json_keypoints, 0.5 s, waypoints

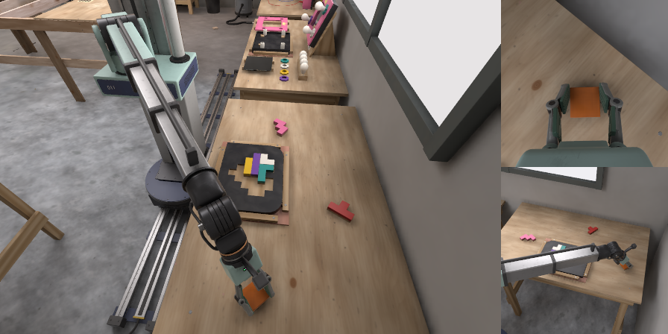R 834 607 34, 42 41 -81, 69 -72 0, 50. Camera 977 604 642, -67 -8 -74, -11 99 0
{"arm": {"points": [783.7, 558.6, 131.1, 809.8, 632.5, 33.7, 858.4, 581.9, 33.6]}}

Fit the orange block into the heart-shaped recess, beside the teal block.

{"arm": {"points": [672.5, 553.5, 176.9, 717.8, 614.5, 79.4, 747.6, 563.5, 79.3]}}
